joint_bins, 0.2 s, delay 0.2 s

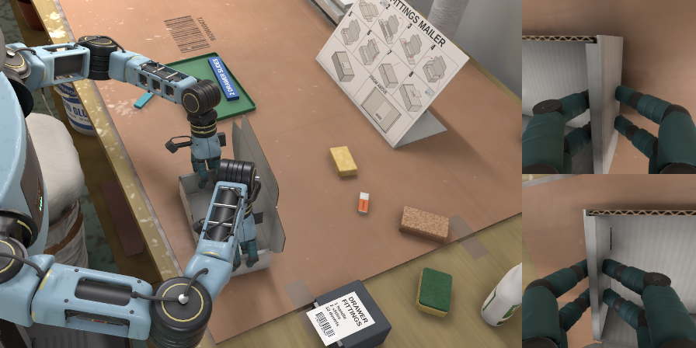R joints 80 28 -87 92 76 -98 -30, 484 -120 48, 2 -19 -98, -7 98 -19, 2, tips 19 -20 130, 19 -1 128, -19 -2 128, -19 -20 130. L joints 57 43 -63 102 78 -83 -35, 472 117 30, 1 -30 -95, -5 95 -30, 4, tips 19 12 126, 19 -8 127, -19 -8 127, -19 12 126. Torso joints 637. Base. Camera 271 -739 1061, 24 62 -75, 96 -28 8

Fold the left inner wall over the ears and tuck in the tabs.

128 128 128 127 128 128 128 0 128 128 128 128 128 128 128 128 128 128 128 128 141 102 106 106 117 104 137 0 128 128 128 128 127 130 128 127 129 128 128 128 128 128 128 128
